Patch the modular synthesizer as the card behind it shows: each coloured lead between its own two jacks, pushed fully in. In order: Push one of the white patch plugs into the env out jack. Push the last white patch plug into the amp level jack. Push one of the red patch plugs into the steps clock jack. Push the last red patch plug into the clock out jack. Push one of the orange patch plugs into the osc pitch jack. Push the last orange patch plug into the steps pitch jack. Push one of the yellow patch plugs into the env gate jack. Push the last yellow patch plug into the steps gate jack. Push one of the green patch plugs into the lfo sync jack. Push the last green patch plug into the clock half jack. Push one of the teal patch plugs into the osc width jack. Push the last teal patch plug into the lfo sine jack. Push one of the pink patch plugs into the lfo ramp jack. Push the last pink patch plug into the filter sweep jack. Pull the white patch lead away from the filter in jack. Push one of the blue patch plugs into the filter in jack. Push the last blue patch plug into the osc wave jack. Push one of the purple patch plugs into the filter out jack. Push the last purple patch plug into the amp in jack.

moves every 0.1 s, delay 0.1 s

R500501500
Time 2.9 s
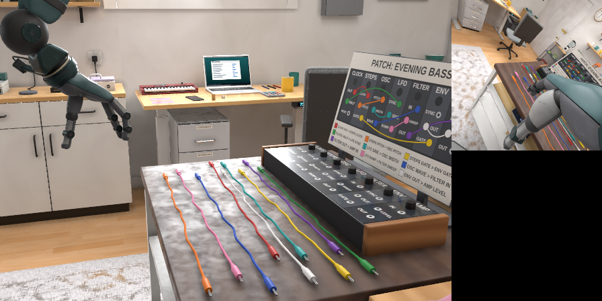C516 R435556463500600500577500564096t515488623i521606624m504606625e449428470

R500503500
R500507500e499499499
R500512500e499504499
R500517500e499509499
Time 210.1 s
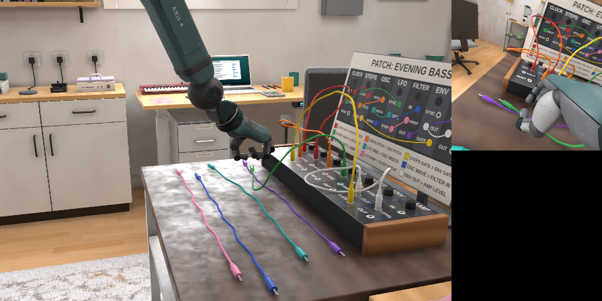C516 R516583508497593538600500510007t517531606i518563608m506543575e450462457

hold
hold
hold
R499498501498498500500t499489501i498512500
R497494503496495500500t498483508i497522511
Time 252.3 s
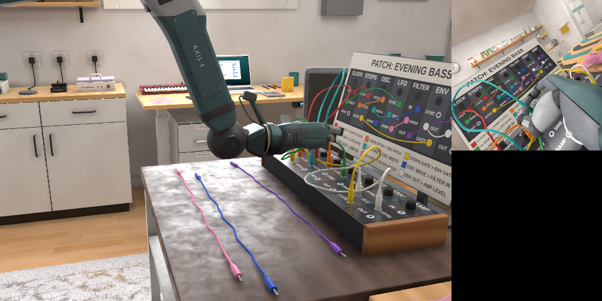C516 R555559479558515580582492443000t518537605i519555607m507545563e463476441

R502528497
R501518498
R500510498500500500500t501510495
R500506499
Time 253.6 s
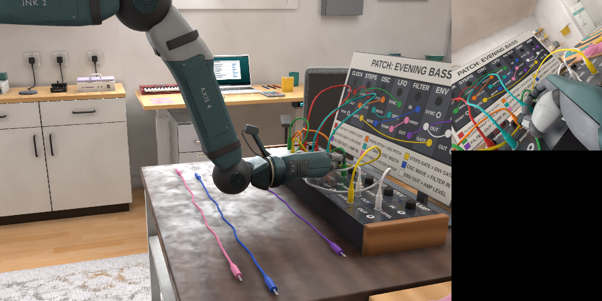C516 R556571479558512580581486443000t518537605i519555607m507545563e466494442

R500506501500500500500
R500506500
hold
R499504498
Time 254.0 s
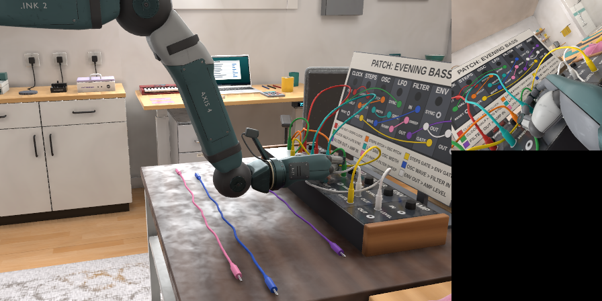C516 R557573479558512580581486443000t518537605i519555607m507545563e466496442

R498504498
R498503498
R498502498498500505500
R499502497495500509500
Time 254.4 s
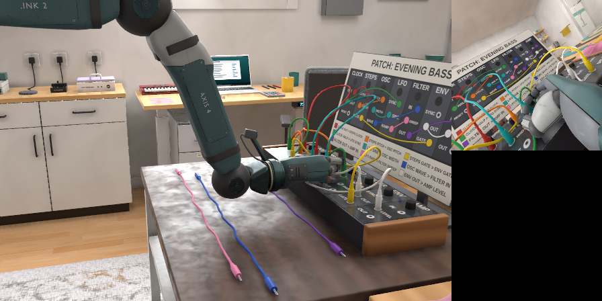C516 R556573479559513580581486443000t519537605i519555607m507545563e467496442

R499502496494500511500
R499502495494500512500
R499502495494500512500
R499501496494500512500
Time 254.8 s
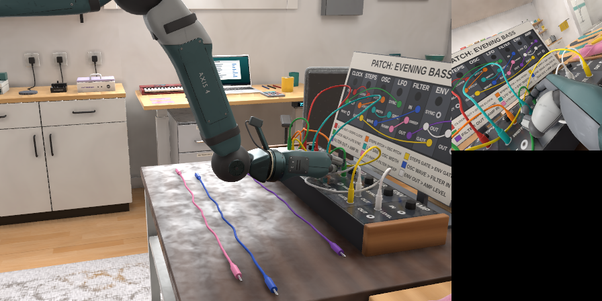C516 R556574477556528578582495443000t519536606i519556608m507545563e466487441

R499501497496500508500
R499501498498500504500
hold
hold
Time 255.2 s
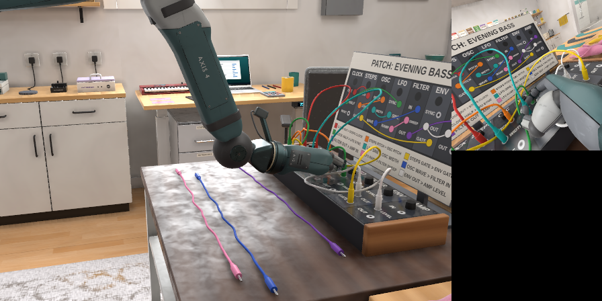C516 R555574476552537577583500444000t519536606i519556608m507545563e465481440

R500501500
hold
hold
hold
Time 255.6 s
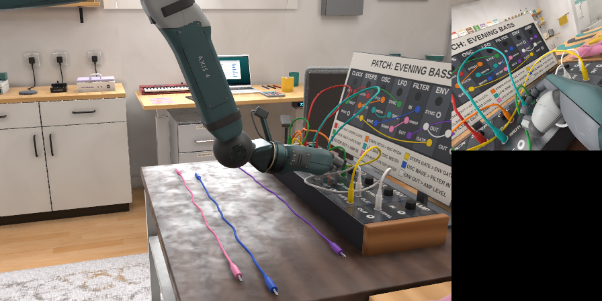C516 R555574476552537576583500444000t519536606i519556608m507545563e465481440

hold
hold
hold
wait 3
R499504500t501513493i503487492
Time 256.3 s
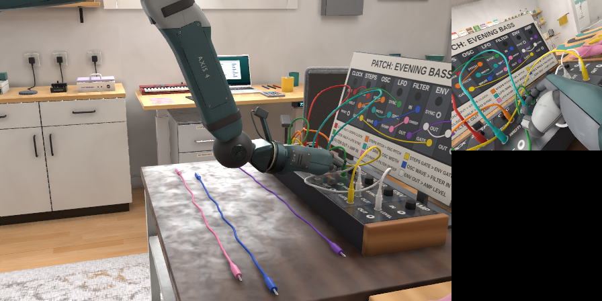C516 R555574476552537577583500444000t519536606i519556608m507545563e465481440

R499507500t502520488i504481487
R499509500t502521487i505480486
R499510500t502521486i505480485
R499511500t502521486i505479485
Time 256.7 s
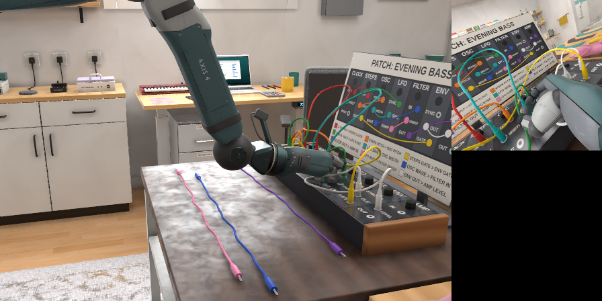C516 R555575476553537577583499444000t519537606i519556608m507545563e465482440

R499512499
R499513499
R498514499
hold
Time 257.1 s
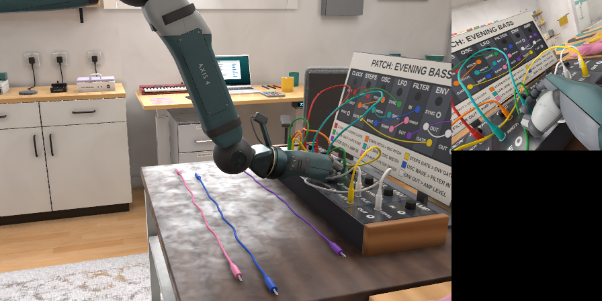C516 R555577476553536577583499444000t520537606i519556608m507545563e465484440

R499513500
hold
hold
R499506500
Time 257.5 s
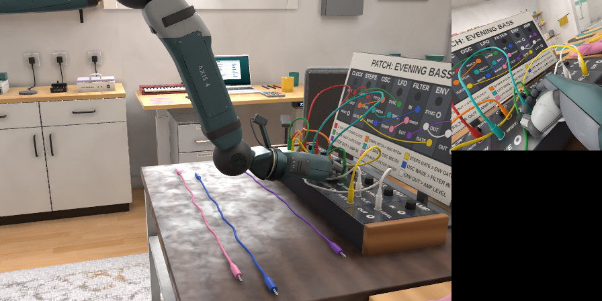C516 R555577476553536577583498444000t521537606i519556608m507545563e466485440

R500502500t499515491i503485489m500500502
R500501500t498504497i501497496m500499507
R500501500t497496501i499505499m500499507
R500501500t497495501i499506499m500500506
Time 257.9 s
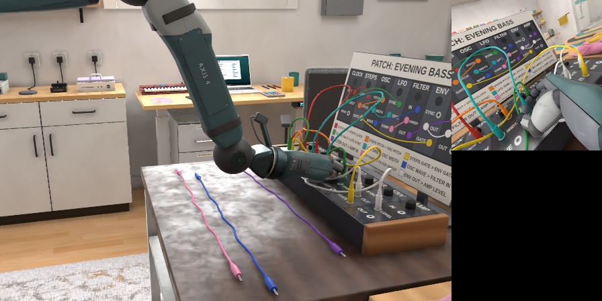C516 R555577476552537577583499444000t520536606i519556608m507544567e465484440

R500500501t497495501i499506500m500500506
R501498501t498496501m500499504
R500496501i500501500m500500502
Rm500500501
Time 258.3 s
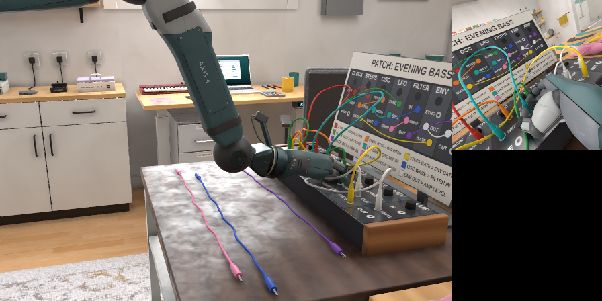C516 R555576476552537577583500444006t517531607i518563607m507543574e465483440

Rt500500499
Rt501501499
Rt501501500
R500500500
R500494498t500501500
R498486496t500499500i500501500
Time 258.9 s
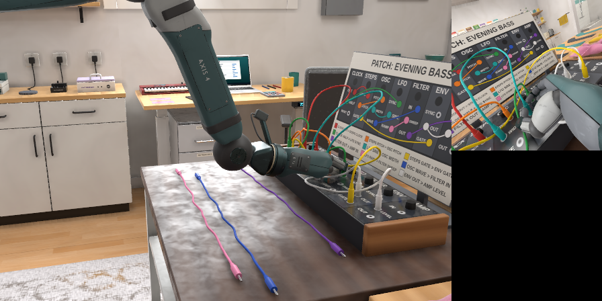C516 R555575477552537577583500444006t518532606i518562607m507543574e465482440

R494479492498501501500
R490474487496500502500
R485475480492500503500
R479479477490500504500
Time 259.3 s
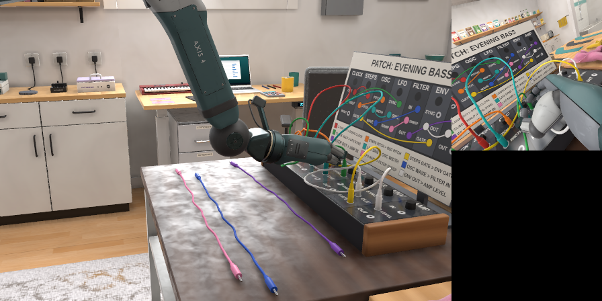C516 R553567473552540575582499443007t518531606i518563607m507543574e463472438

R472483483487497505500
R466487494485494506500
R463492505484491506500
R463495512485490505500
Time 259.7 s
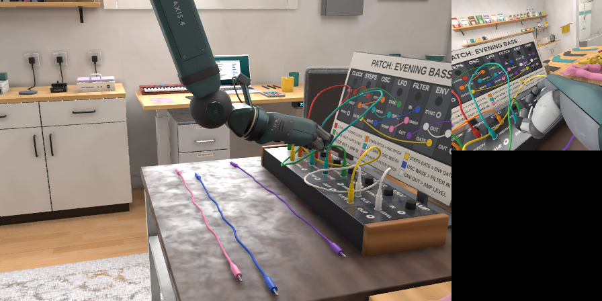C516 R542560466547556568584494447008t518531606i518563607m507543574e456456434

R464498517486488505500
R464499520486488505500
R464499522487487505500
R465500522487487505500
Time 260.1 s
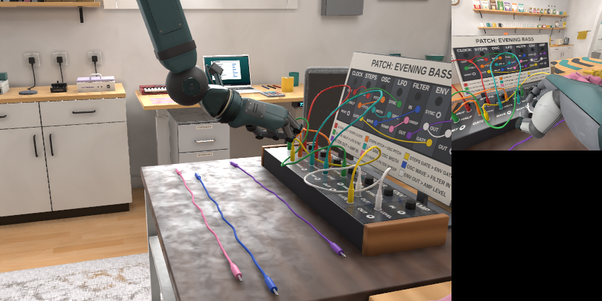C516 R526559471532573561592491462008t518531606i518563607m507543574e448446436

R465501523487486505500
R466501524488486504500
R466502524489485503500
R466503523489485503500
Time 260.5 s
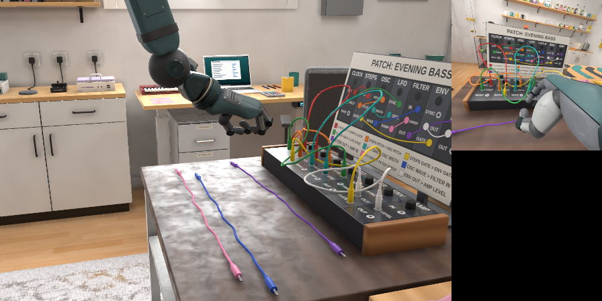C516 R511559479516584551598491483008t518531606i518563607m507543574e441440440

R467505523489485504500
R466506524489484503500
R466508524490484503500
R465512524491484503500
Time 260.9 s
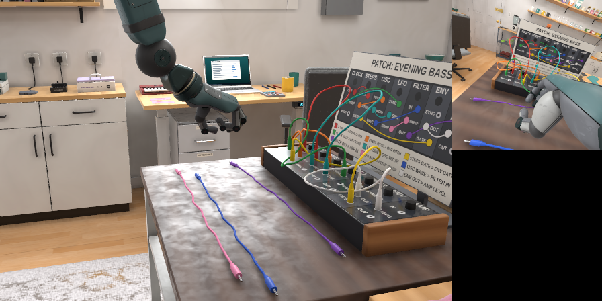C516 R497560487503592539600494506008t518531606i518563607m507543574e435437444

R466519523492485502500
R467525522493486501500
R471530520495489501500
R476533516497492501500
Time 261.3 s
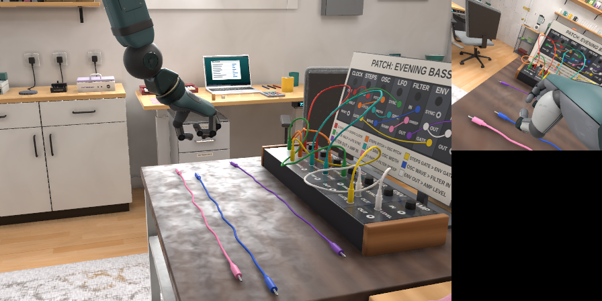C516 R482567495494596527596499528008t518531606i518563607m507543574e433438451

R483531512499495500500
R487526508500497500500
R491519506500498500500
R494512504
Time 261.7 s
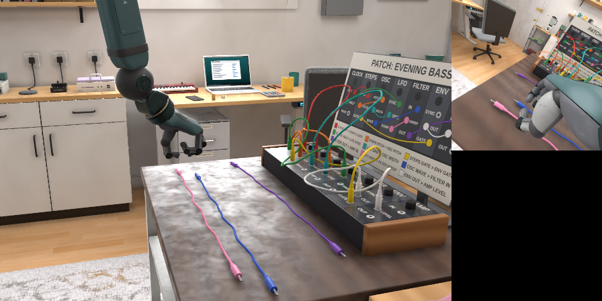C516 R474580500491597524593500536008t518531606i518563607m507543574e436446459

R497507502
R498504501500500500500
hold
hold
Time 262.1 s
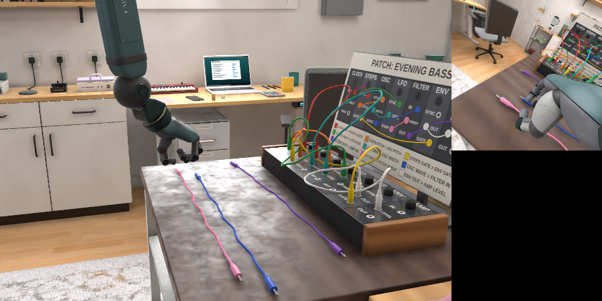C516 R473583501490597524593500537008t518531606i518563607m507543574e437449461

hold
R499505506500499500500
R498510512500497500500
R497515518500496500500
R497518520500496500500
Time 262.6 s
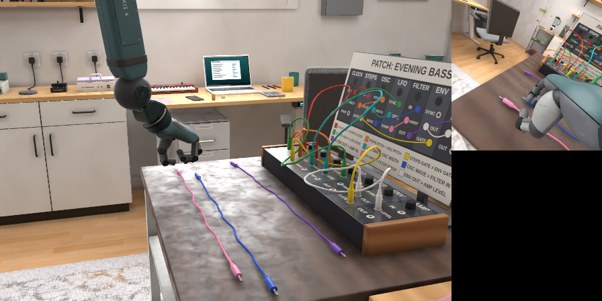C516 R472584504490597523592500539008t518531606i518563607m507543574e437451463

R498518516
R499517510500498500500
R499513504
R499508501
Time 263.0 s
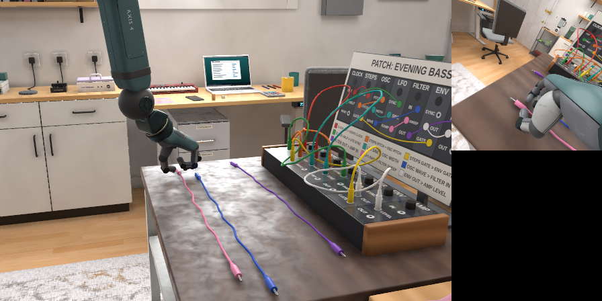C516 R471591510489597523590500543008t518531606i518563607m507543574e438457468

R500504500
hold
hold
Rt500505500i500496500
hold
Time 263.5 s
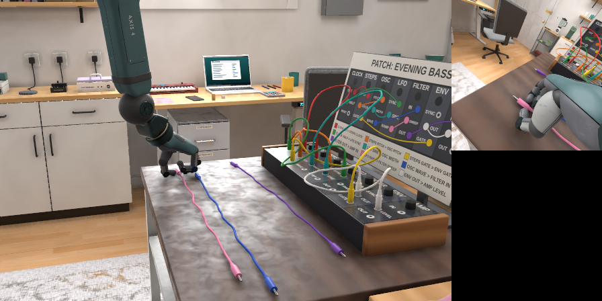C516 R471593510489597523590500543008t518531606i518563607m507543574e439459469

Ri500495500
Ri501495500
hold
Rt500497500i500499500
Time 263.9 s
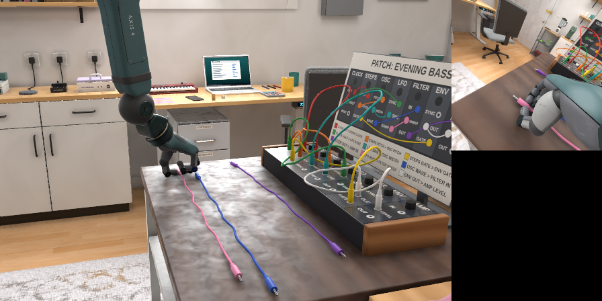C516 R471593510489597523590500543001t518535606i518559608m507543574e438459469

Rt501503497i501495497m500500499
Rt501511493i502490493m500500497
Rt502516491i503486491
Rm500500497
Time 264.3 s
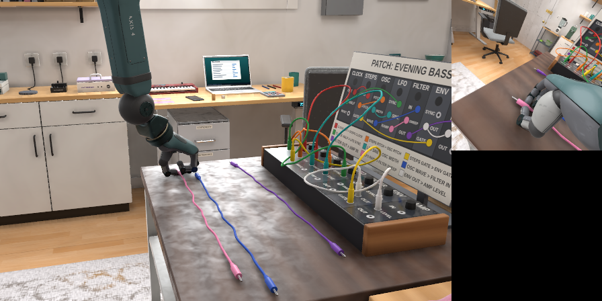C516 R471593510489597523590500543000t518535605i519556607m507543574e439459469

Rt501514493i502487493m500500497
Rt501509496i502491496m500500497
Rt500505498i501494498m500500497
Ri500494497m500500497
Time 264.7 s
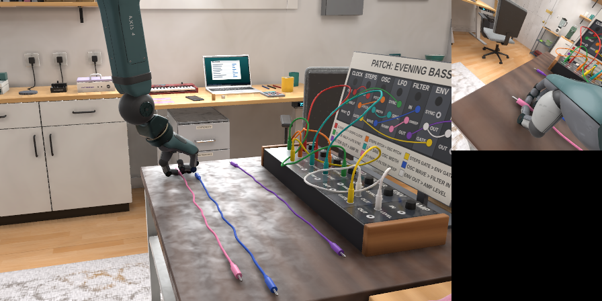C516 R471593510489597523590500543000t518537605i520555607m507544569e439459469

R500499500m500500497
R500492500500499498500t500504498i500495497m500500497
R502483500499496496500t501504498m500500497
R504475498498494494500i501496498
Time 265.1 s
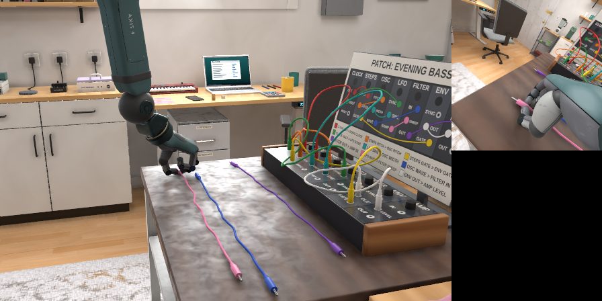C516 R471592510489597523590500544000t518536605i519556607m507544566e438458468

R508472495497493492500m500501498
R513471493496492490500
R517471491494491489500t500503499m500501499
R519471490493490487500
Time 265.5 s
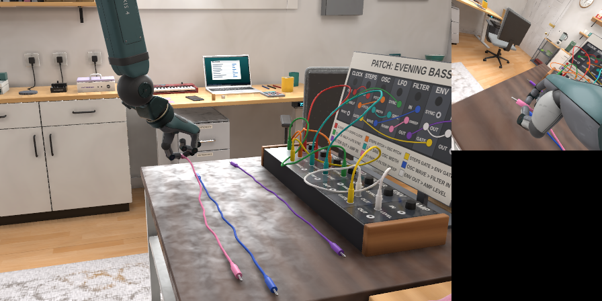C516 R475580508498598518585492553000t518536605i519556607m507544563e435449463

R521472489493490486500
R522474488493490486500t501505498
R523476487492491486500
R525478485491491486500
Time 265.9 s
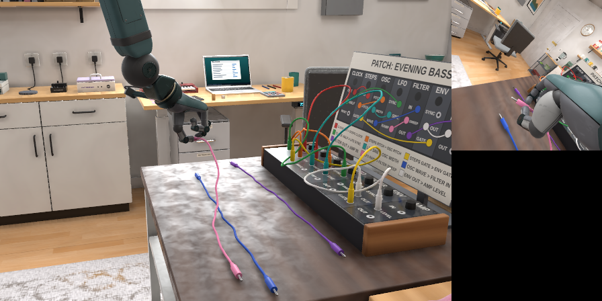C516 R484568504515598510573482566000t518536606i519556607m507545563e432441456

R528479484491492486500
R530481483491493486500i501495497
R532484482490493486500
R534487481490494486500t501506498i501493497
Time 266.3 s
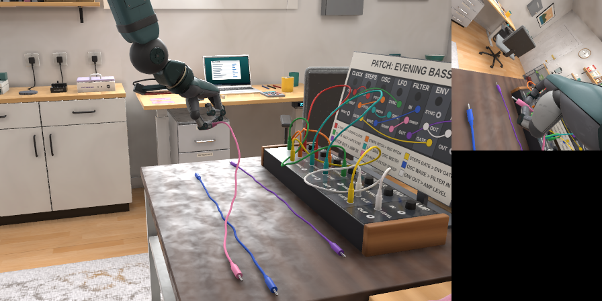C516 R496559497534594500561477576000t518536606i519556608m507545563e432437450

R537488480489495486500t501507497i501493496
R538491479489495486500t501508497i501492496
R539492478488495486500t501509496i501492495
R541494477488496486500t501510495i502491494
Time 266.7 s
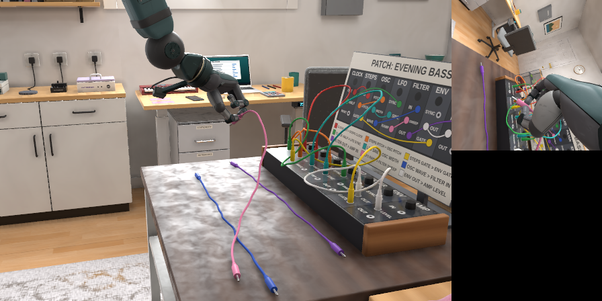C516 R511553489553584490549479584000t518536606i519555608m507545563e435438446

R542496477487497487500t501508496i502492495
R542498477487497487500t501509495i502491494
R541499477487497487500t501510495i501490494
R540501477486497487500
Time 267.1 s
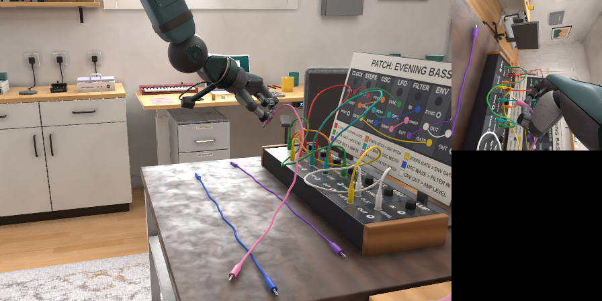C516 R529550480569570480541486590000t518536606i520555608m507545563e441442443

R539504478486497488500
R538508479486497488500
R533516482486497489500
R522530487488497490500
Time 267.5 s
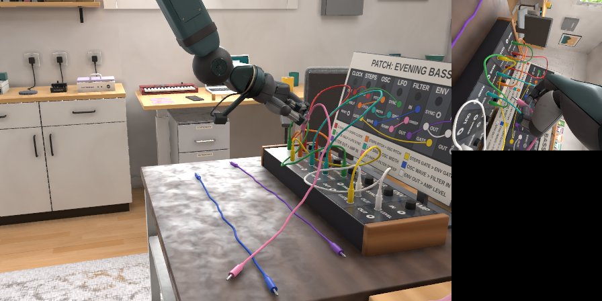C516 R546550471581551471536497593000t518536606i519555608m507545563e449449441

R512539492491497493500
R505538496494498496500
R502530499497499498500t501507497i502492496
R500520500t501504498i501495497
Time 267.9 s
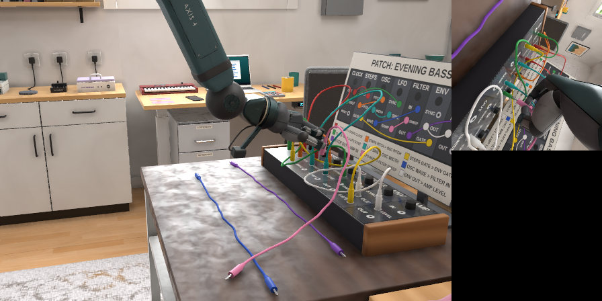C516 R553563467586538468532507594000t518536606i519555608m507545563e458463442

R500512501t500504498i501495498
R499506500
R499503500
hold
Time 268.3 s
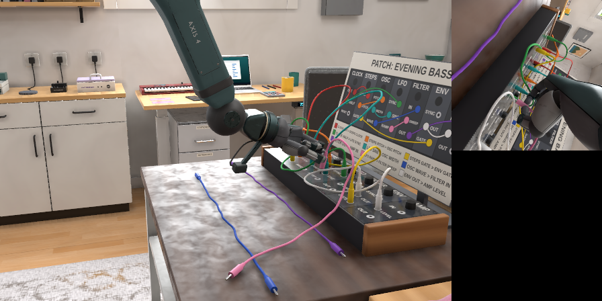C516 R553569467587537468532507594000t518536606i519555608m507545563e460468442

hold
Rt500506497i500494496
Rt500509496i501491495
hold
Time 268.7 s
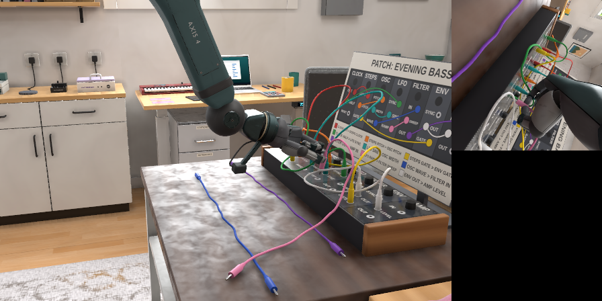C516 R553569467587537468532507594000t518536606i519555608m507545563e460468442

hold
Rt501510495
hold
R500502502
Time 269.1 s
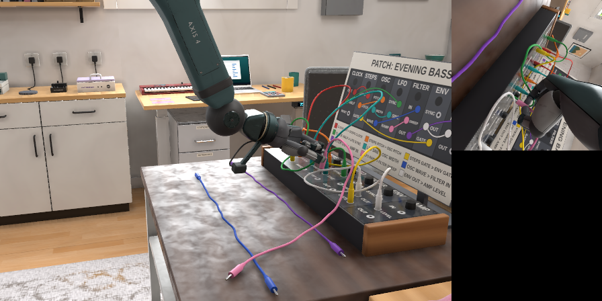C516 R553569467587537468532507594000t518536606i519555608m507545563e460468442

R500503504
R500504503
R500505501500500500500
hold
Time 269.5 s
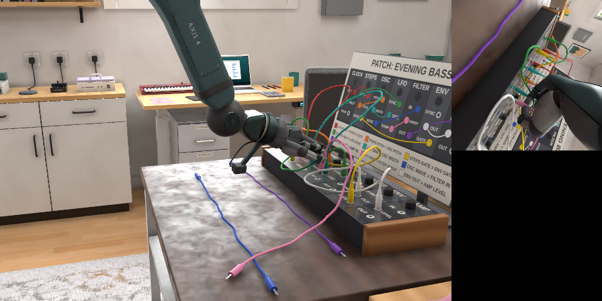C516 R553569468587538468532507595000t518536606i519555608m507545563e460468443

R500503501
hold
hold
R498501499498499495500
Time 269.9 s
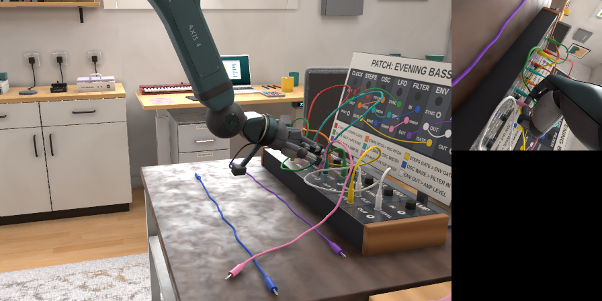C516 R553570468587538468532507595000t518536606i519555608m507545563e460469443

R496500498497498491500
R496502498
R499504499
R500505499500500499500
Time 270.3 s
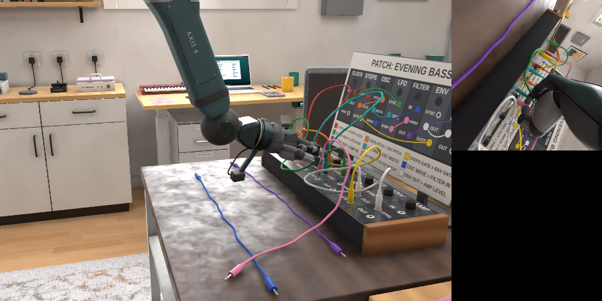C516 R552570468590530469530507595000t518536606i519555608m507545563e460471443

R500505500
R499504500
R498503499
R497503498503501499500
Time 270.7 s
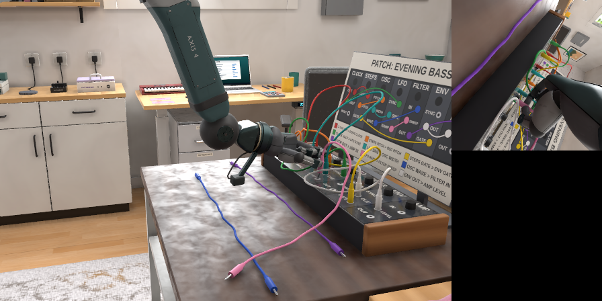C516 R552571467590529469530507595000t518536606i519555608m507545563e461472443

R497503499506502498500
R498503499505501498500t501510495i502489494
Rt502512493i502487492
Rt502515492i503486491
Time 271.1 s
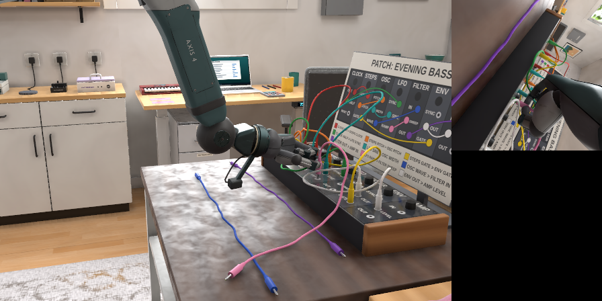C516 R550572467591529469532501595000t517537606i519555608m507545563e461473443

Rt503517490i504484489
Rt503518489i504482488
Rt504520487i505481486
hold
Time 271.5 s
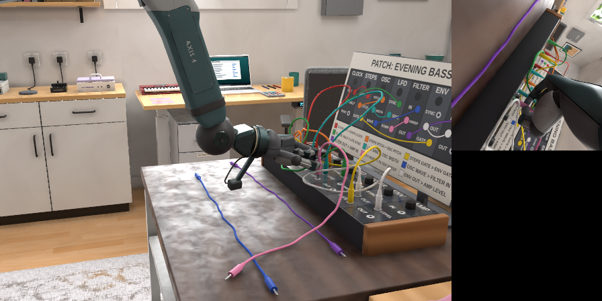C516 R550572467591529469532500595000t517537606i519555608m507545563e462473443

R500504500t504521486i505480485
R500506500t504522486
R500508501
R500510501
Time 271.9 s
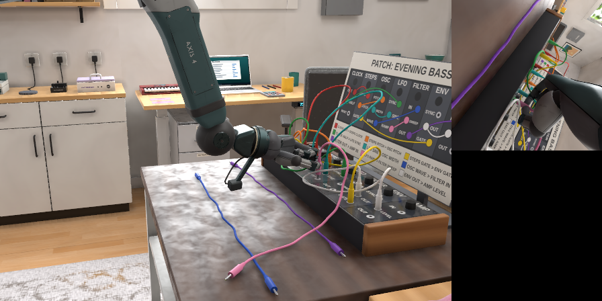C516 R551572467591529469532500595000t517537606i519555609m507545563e462474443

R499511500
R499511500
R500513500
R500514500500500501500
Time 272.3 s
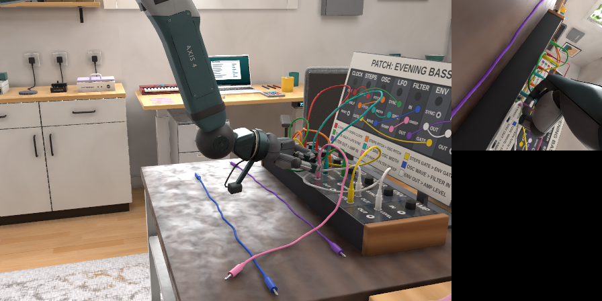C516 R551574467591528469532500595000t515537606i519555609m507545563e462476444

R500515500
hold
hold
hold
